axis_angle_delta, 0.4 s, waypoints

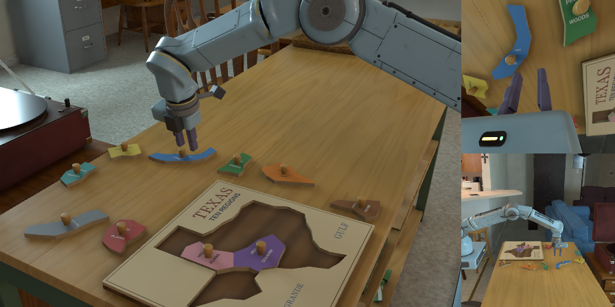R 735 -61 65, -3 -20 -98, -99 13 1, 27. Base. Camera 205 698 530, 44 -77 -47, -87 -49 0

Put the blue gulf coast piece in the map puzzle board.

position: 3.5 -2.6 -0.9; rotation: -0.02 -0.05 1.00 7.0
base: 0.0 0.0 0.0
